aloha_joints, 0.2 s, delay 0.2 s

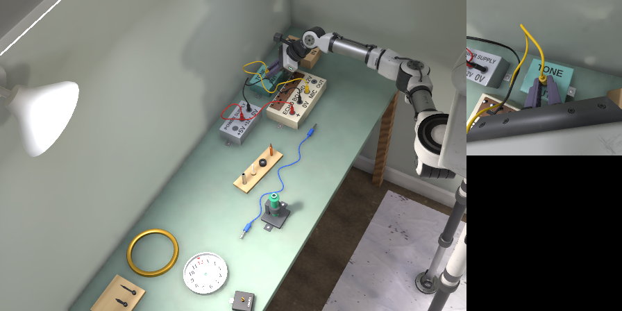R joints 76 79 -86 64 104 -51 -40, 854 -390 71, 66 22 -72, 32 -95 1, 13. Torso joints 615. Base. Camera 288 1021 1669, 28 -52 -81, -93 -35 -10
[1.321, 1.373, -1.507, 1.124, 1.823, -0.893, -0.703, 0.12, 0.615, 0.000, 0.000, 0.000]

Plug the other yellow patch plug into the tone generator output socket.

[1.296, 1.372, -1.518, 1.091, 1.811, -0.912, -0.700, 0.00, 0.614, 0.000, 0.000, 0.000]
